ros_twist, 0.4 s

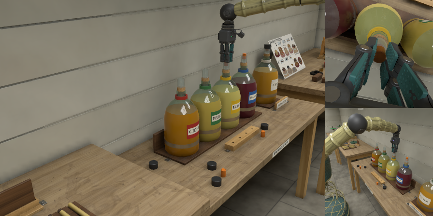R 871 -278 387, 0 0 -100, -8 100 0, 17. Base. Camera -132 1107 770, 69 -63 -36, -68 -73 -3

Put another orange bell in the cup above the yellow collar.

twist: {linear: {x: 0.000, y: 0.000, z: 0.000}, angular: {x: 0.00, y: 0.00, z: 0.00}}
gripper: {position: 0.031}
cmd_vel: {linear: {x: 0.000, y: 0.000}, angular: {z: 0.000}}
